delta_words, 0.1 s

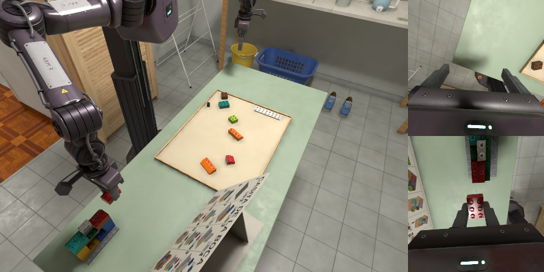R -262 640 362, 1 100 1, -87 0 50, 31. L 203 617 1227, 0 100 0, -22 0 -97, 110. Base. Camera 795, 1 74 68, 100 -1 0

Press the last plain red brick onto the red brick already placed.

R left 24 down 3 near 31 cw 1 tipleft 1 close 30 L right 0 tipaway 0 B500500500
